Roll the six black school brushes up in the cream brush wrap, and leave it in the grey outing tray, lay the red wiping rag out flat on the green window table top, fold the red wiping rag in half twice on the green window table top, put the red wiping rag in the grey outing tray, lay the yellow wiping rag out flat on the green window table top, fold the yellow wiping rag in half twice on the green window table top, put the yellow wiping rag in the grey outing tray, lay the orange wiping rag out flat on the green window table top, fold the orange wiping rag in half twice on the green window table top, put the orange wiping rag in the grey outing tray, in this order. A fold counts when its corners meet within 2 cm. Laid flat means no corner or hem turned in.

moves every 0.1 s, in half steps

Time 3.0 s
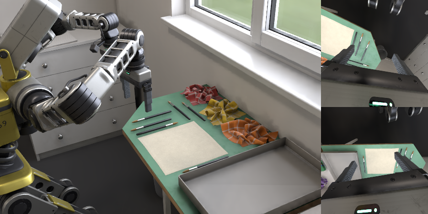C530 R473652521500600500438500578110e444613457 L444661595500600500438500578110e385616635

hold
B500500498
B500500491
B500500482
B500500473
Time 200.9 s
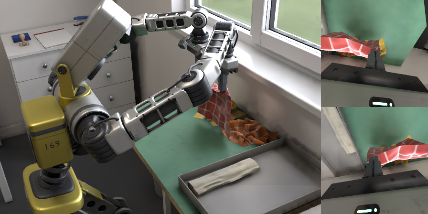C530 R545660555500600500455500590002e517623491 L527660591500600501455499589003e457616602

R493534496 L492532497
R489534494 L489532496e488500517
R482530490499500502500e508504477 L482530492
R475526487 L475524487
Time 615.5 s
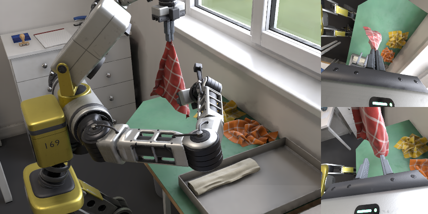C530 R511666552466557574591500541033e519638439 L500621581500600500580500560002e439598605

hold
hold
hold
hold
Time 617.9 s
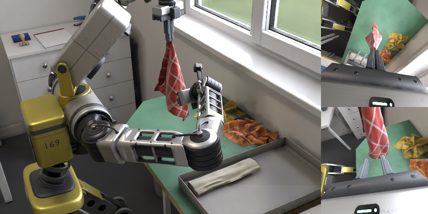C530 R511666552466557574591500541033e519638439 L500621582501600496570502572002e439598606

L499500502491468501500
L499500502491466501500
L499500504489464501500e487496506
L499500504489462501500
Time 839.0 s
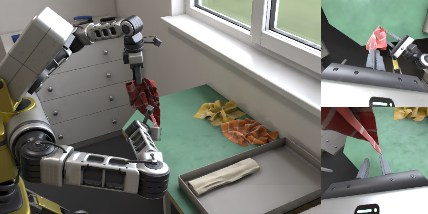C530 R480704555516559579598500480030e487662442 L471656569504600503511503401003e408623601

R496490486496496501505
R497486478494496500500
R496484473494496500500
R496482469496496501500e499466472
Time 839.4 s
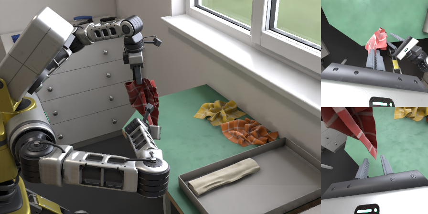C530 R479702551514561578598499482035e487658439 L471656569504600503511502401003e408623601

R495484465495494502505e496466467
R496484461493494502500e495472466
R497484459494496500500e493474464
R499484460496496501500
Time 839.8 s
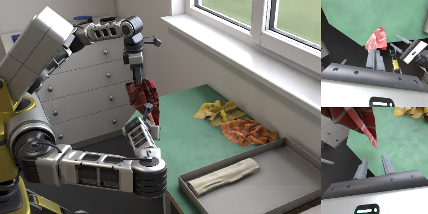C530 R478698543511565575599500486040e486651431 L471657569504600503511502401003e408623601

R499484460496494501505
R499490460494494500500
R499490460493496502500
R500490464495496502500
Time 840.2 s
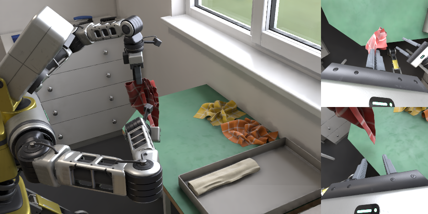C530 R478695534508568573599500489045e483647423 L471656569504600503511502401003e408623601

R501492466496496501505
R501496473494494500500
R501498479
R502498488497498501500
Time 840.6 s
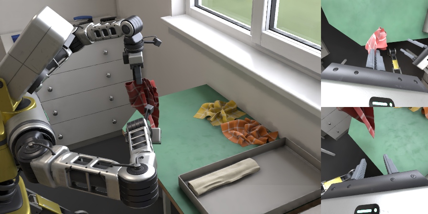C530 R478694528505570571600500493050e481646418 L471656569504600503511502401003e408623601

hold
R500500500
hold
hold
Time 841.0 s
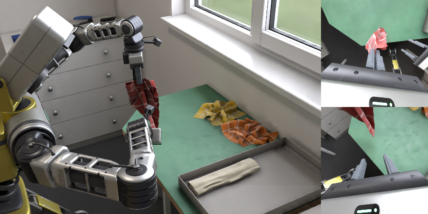C530 R478694528505570571600500493050e480645417 L471656569504600503511503401003e408623601

hold
hold
R499498508501502498497
R501498517503506499500
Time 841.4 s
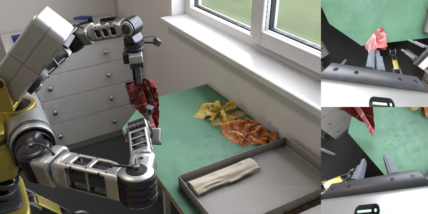C530 R478694528505570571600500492047e481645418 L471656569504600503511503401003e408623601

R500498523504508499500e509494524
R502496526504510499497e511498525
R500494530505510498500e512502527
R501494534505508498500
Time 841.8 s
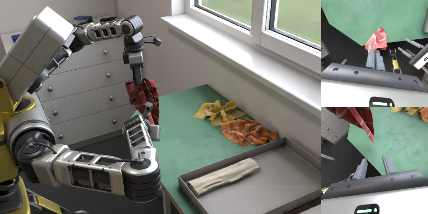C530 R478693534511568573599499486044e483645423 L471656569504600503511503401003e408622601

R502496537504508499500
R502494539504508499496
R501496540504508499500
R502496543505508498500
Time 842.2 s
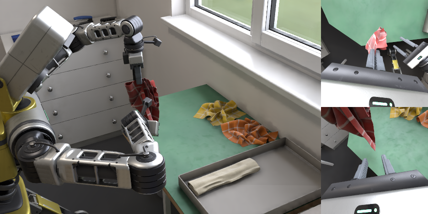C530 R478692542515566574598499480040e486647431 L471656569504600503511503401003e408622601

R502498543507508498500
R502498543506510500496
R503498541504510499500
R505502540504508499500e505506542
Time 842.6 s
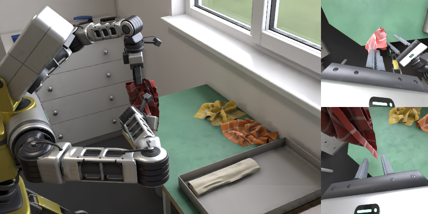C530 R479692551521563575596500474036e487650441 L471656569504600503511503401003e408622601

R506502538505508498500
R507502534505508498496
R507504530504508499500
R506506527504508499500
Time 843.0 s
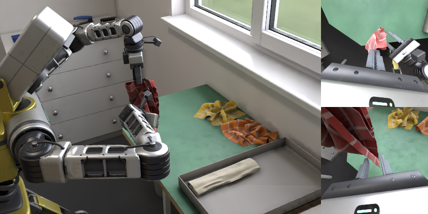C530 R480692559526560576595500468032e488652448 L471656569504600503511503401003e408623601

R505506523505510498500
R504506518504508499500
R505504510
R501502503502502501497
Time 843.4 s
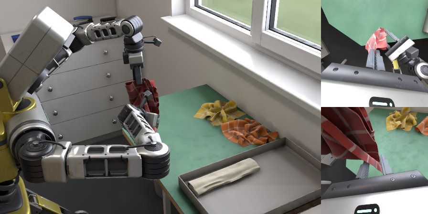C530 R481694563530558576593500463032e488655452 L471656569504600503511503401003e408623601

hold
hold
hold
hold
R499500502498500499491
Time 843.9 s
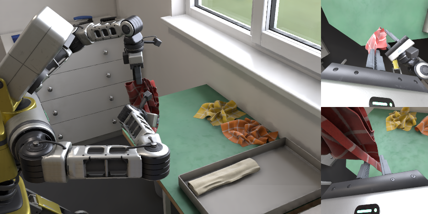C530 R481694562530557576593501463029e488656452 L471656569504600503511503401003e408623601

R497500501498500499481
R495500502
R496500501500500500495
R496500501500500500495
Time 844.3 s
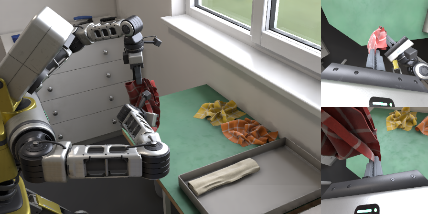C530 R481694563530558576593500463002e488656453 L471656569504600503511503401003e408623601

R497500501
hold
hold
R501500498500498500500
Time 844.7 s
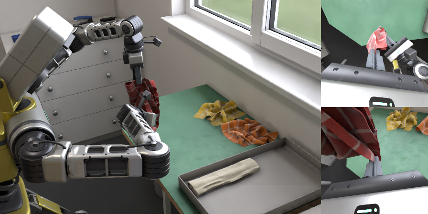C530 R480694563530558576593500463002e487656453 L471656569504600503511503401003e408623601

R501498496
R504498493501496498500
R506496489503492499500
R507496486500490500500
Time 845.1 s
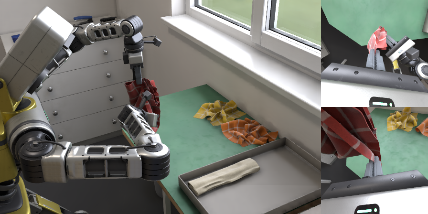C530 R481693562528557577594500466002e488655451 L471656569504600503511502401003e408623601

R508496484499488502500
R509494480500486500500e500476470
R512492477500486500500e499474466
R512488477500486500500
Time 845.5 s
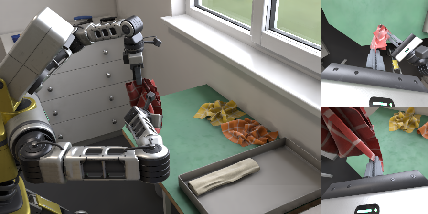C530 R483692557521557579597500475002e488651444 L471656569504600503511502401003e408623601

R513488475500484500500
R513488473500482500500
R514488471500482500500
R514488471500484500500
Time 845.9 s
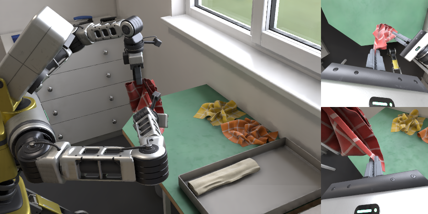C530 R486689552511557582599500487002e487645436 L471657569504600503511502401003e408623601

R516488472497484501500
R516488472497484501500
R517488470500484500500
R514490471500484500500
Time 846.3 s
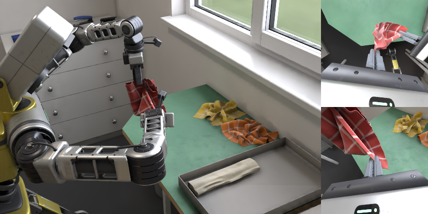C530 R489685546501557582600500499002e485641430 L471657569504600502511502401003e408623601

R513490473498486499500
R512492477497486501500
R512494479497488501500
R509494480498490499500
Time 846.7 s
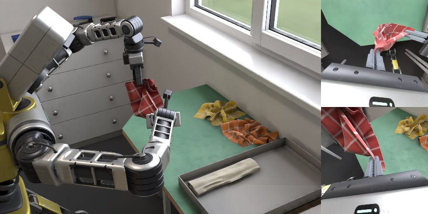C530 R491683542492557582600500509002e484645426 L471657568504600502511502401003e408623601

R508494484500492500500
R506498487499494502500
R505502491497496501500
hold
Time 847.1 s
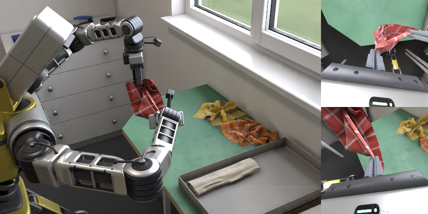C530 R492681540488557582599500514002e483647424 L471657568504600502511502401003e408623601

hold
hold
L497498503502500501509
hold
R501504496 L499498504502500501509
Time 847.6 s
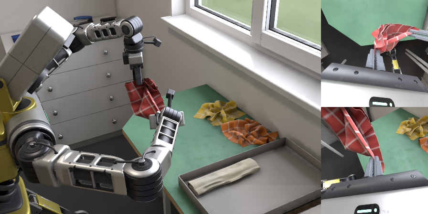C530 R492681539488557581599500514002e483647424 L470657569504600503510502401004e408623601

L499498502500500500497
hold
hold
L501500498500500500509
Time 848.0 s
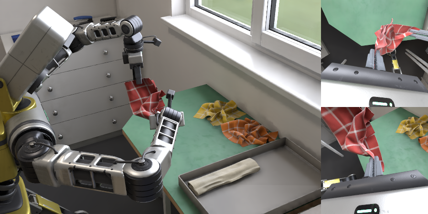C530 R492682539488557581599500514002e483647424 L470656569504600503511502401004e408623601

hold
hold
hold
hold
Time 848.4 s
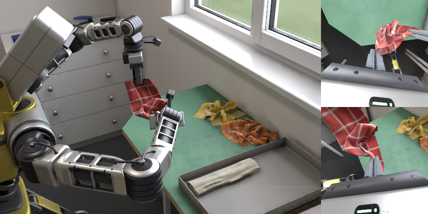C530 R492682539488557581599500514002e483647424 L470656569504600503511502401004e408623601

hold
hold
hold
hold
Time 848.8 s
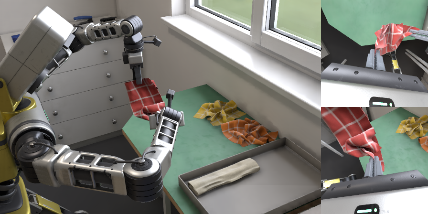C530 R492681539488557581599500514002e483647424 L470656569504600503511502401004e408623601

hold
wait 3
L500500500500500500490
hold
hold
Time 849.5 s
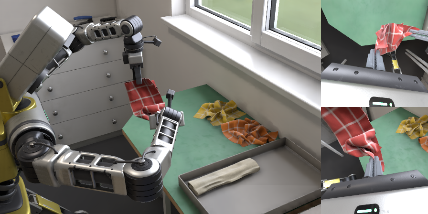C530 R492682539488557581599500514002e483647424 L470656569504600503511502401003e408623601

hold
hold
R500504500
R497510501502502501500
R495518502502504501500
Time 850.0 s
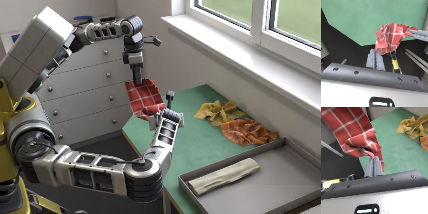C530 R492683539489557582599500513002e483647424 L470656569504600503510502401003e408623601

R492524504504506499500
R490530505504506499500
R487536508504506501500e501502503
R485538512504506501500e503502510
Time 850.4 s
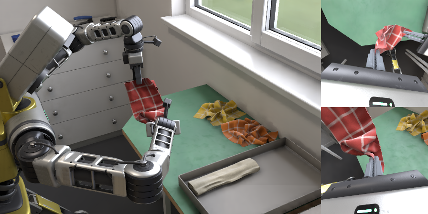C530 R490690541492554584600500509002e483648424 L470656569504600503511502401003e408623601

R483538513504506499500e504498512
R482538515504506499500e506494515
R479536518504506499500
R476538521504506501500 L499502502
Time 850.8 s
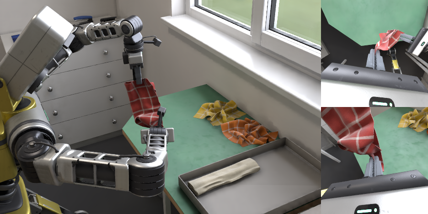C530 R485698544496552586600500504002e485647428 L470656569504600503510502401003e408623601

R474534521504506501500
R474532521504506499500
R478526522504508499500
R483522519504508499500
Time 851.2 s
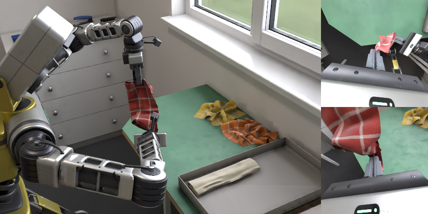C530 R480704549500549587600500500002e485658431 L470657569504600502510502401003e408623601

R484518516504506499500
R488512511504504499500
R493508508502504501500
hold
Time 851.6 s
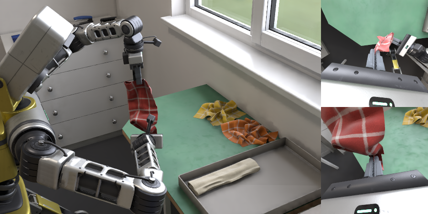C530 R478706552503546589600500497002e484668432 L470657569504600502510502401003e408623601

hold
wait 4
R497496501498500499512
R497492503498500499526
R499492504
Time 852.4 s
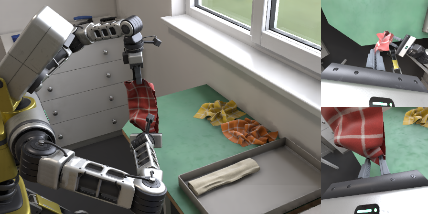C530 R477705552503547588600500496028e484668433 L470656569504600503511502401003e408623601

hold
R501498496
R501496492
R499494485
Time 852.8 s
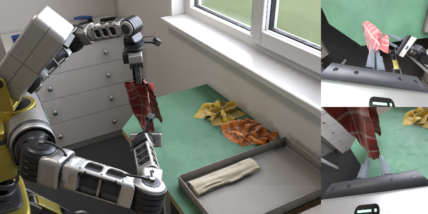C530 R477704551503547588600500496028e484667432 L470656569504600503511502401003e408623601

R499492478498500499503
R500488470e498476474
R500486464497502501500
R500486458497502501500
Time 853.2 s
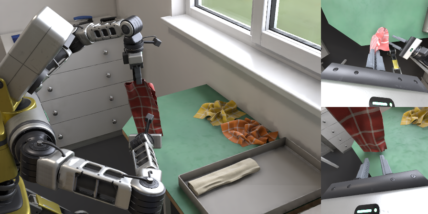C530 R477702545504548588600500496031e483664426 L470657569504600503511502401003e408623601

R499484453496500501504
R500484449
R499484447498502499500
R499484447498502499500
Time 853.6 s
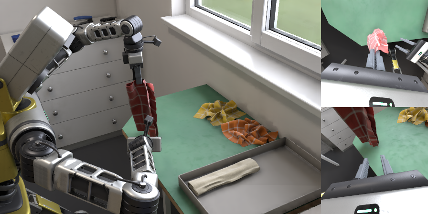C530 R477699535504550587600500495035e480659416 L470656569504600503510502401003e408623601

R501484448497502501503
R500486449
R500486451497500501500e472472457
R500488458496500501500e475474462
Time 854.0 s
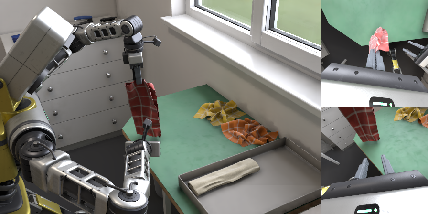C530 R477695524505551586600500494038e474653406 L470656569504600503510502401003e408623601

R502490465e477484469
R500494475e482492477
R499496483
R501498492498500499500
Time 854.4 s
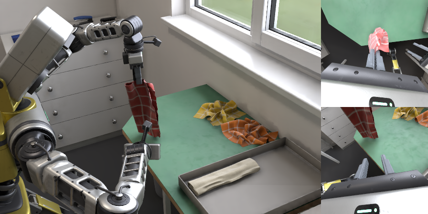C530 R477694518505552585600500494038e470651400 L470656569504600503511502401003e408623601

R501500498
hold
hold
hold
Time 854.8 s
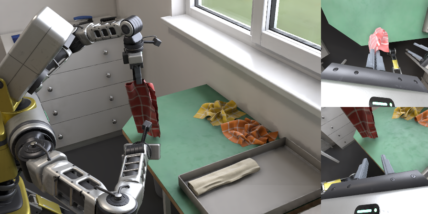C530 R478694517505553585600500494038e470651400 L470656569504600503511502401003e408623601

hold
hold
hold
hold
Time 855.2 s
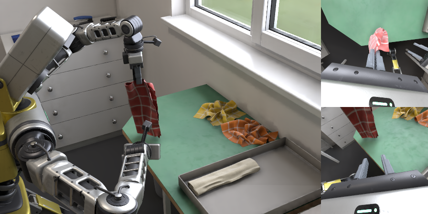C530 R478694517505553585600500494038e470651400 L470656569504600503510502401003e408623601

hold
hold
hold
hold
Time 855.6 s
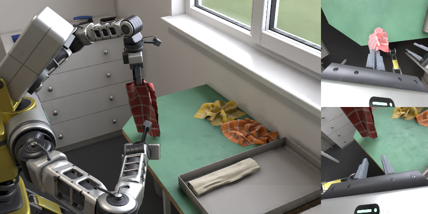C530 R478694518505553585600500494038e470651400 L470656569504600503510502401003e408623601

hold
hold
hold
hold
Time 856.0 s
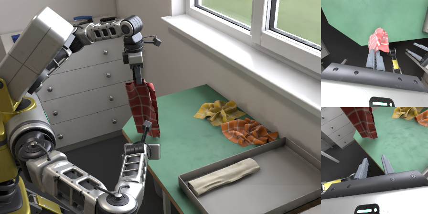C530 R478694518505553585600500494038e470651400 L470656569504600503510502401003e408623601

hold
hold
hold
hold
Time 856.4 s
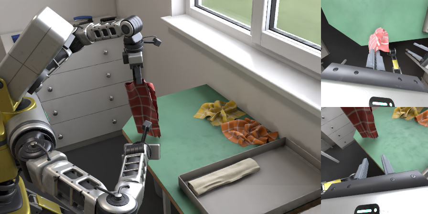C530 R478694518505553585600500494038e470651400 L470656569504600503510502401003e408623601

hold
hold
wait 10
L498500499500496500500
L497500497500492500500
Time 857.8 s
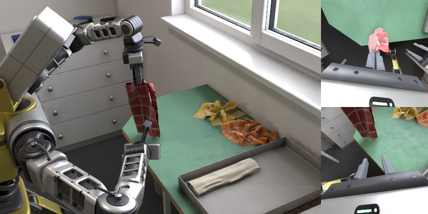C530 R478694518505553585600500494038e470651400 L470656569504600503512502401003e408623601

L495500496498488499500
L491498495498484499500
L487498494498478499500
L484498490500472500500
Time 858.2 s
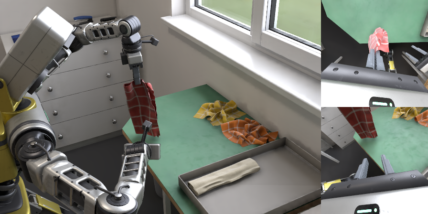C530 R478694518505553585600500494038e470651400 L468656568505600502523501403003e407623602

L483500488498466499500
L481500487498464499500
L481498487498464499500e488490504
L479498487498464499500e486486504
